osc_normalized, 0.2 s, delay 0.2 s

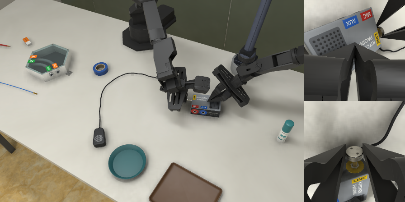R 279 -89 28, -38 5 -92, -83 -46 32, 21. L 242 -4 50, 38 -55 -75, -4 -82 57, 0. Camera 782 266 786, -44 -45 -78, -64 77 -9

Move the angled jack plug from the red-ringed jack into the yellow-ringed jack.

[-0.004, 0.012, -0.001, -0.003, 0.006, -0.015, 0.68, 0.000, 0.000, 0.000, 0.000, 0.000, 0.000, 1.00]
